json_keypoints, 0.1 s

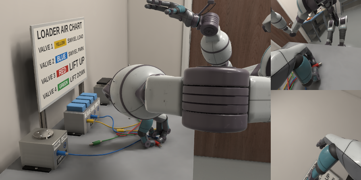R 652 -286 450, 71 70 13, 66 -71 23, 119, tips 21 -14 152, 30 130 154, 6 130 155. L 601 128 -3, -8 4 -100, 65 76 -2, 0, tips 24 -43 132, 27 -72 134, 8 -53 90. Camera 485 1062 488, 19 -94 -30, -98 -20 0
{"right": {"points": [567.8, -370.1, 434.3, 606.4, -236.9, 433.4, 698.4, -335.9, 466.0], "thumb": [21.3, -13.6, 151.9], "index": [30.0, 129.6, 153.6], "middle": [5.7, 130.3, 154.5]}, "left": {"points": [610.7, 123.7, 116.7, 607.8, 135.9, -3.0, 594.8, 120.7, -2.6], "thumb": [24.4, -43.0, 131.8], "index": [27.3, -71.5, 134.2], "middle": [8.4, -53.4, 89.9]}}

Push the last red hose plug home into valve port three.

{"right": {"points": [567.9, -369.9, 434.2, 606.5, -236.8, 433.3, 698.5, -335.8, 466.0]}, "left": {"points": [610.7, 123.7, 118.7, 607.9, 136.1, -1.0, 594.7, 120.6, -0.6], "thumb": [25.4, -49.0, 129.8], "index": [28.3, -66.5, 132.2], "middle": [8.4, -53.4, 85.9]}}
